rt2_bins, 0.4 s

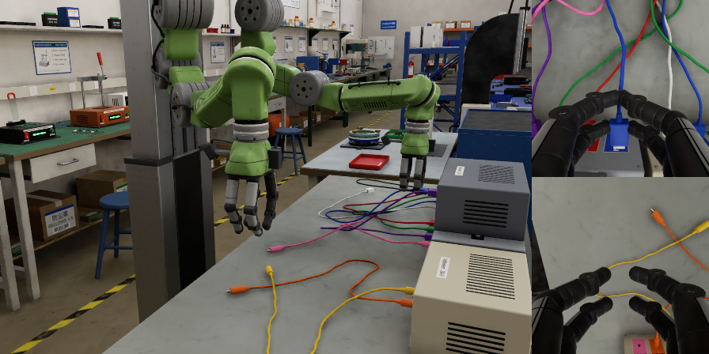R 359 -438 191, 0 0 -100, 0 100 0, 18, tips 18 -17 147, 18 17 147, -18 17 147, -18 -17 147. L 541 161 117, -3 -1 -100, 1 100 -1, 0, tips 18 2 146, 18 -6 145, -18 -16 146, -18 15 146. Base. Camera 723 -1170 487, -40 88 -25, 91 41 -2

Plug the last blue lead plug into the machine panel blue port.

0 128 128 128 128 128 128 219 128 128 128 128 128 128 128 128 128 128 128 128 142 128 86 128 128 128 255 128 128 128 128 128 128 128 128 128 128 128 128 128 128 128
